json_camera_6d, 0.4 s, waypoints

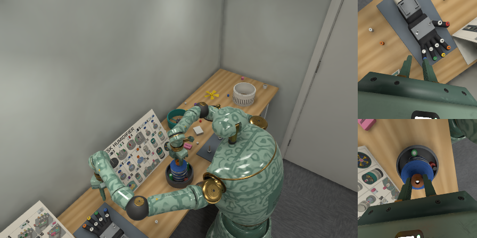R -2 229 1358, 6 72 69, 67 49 -56, 29. L -338 376 1206, 8 91 41, -100 9 -2, 28. Base. Camera 1251, -6 -72 -69
{"right": {"position": [-0.002, 0.229, 1.358], "rotation": [0.739, -0.498, 0.454, 0.671, 0.486, -0.560], "gripper": 0.029}, "left": {"position": [-0.338, 0.376, 1.206], "rotation": [0.059, 0.403, -0.913, -0.995, 0.094, -0.023], "gripper": 0.028}, "base": [0.000, 0.000, 0.000]}

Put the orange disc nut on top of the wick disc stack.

{"right": {"position": [-0.001, 0.229, 1.357], "rotation": [0.734, -0.500, 0.460, 0.678, 0.486, -0.552], "gripper": 0.044}, "left": {"position": [-0.338, 0.376, 1.206], "rotation": [0.060, 0.402, -0.914, -0.995, 0.098, -0.022], "gripper": 0.028}, "base": [0.000, 0.001, 0.000]}
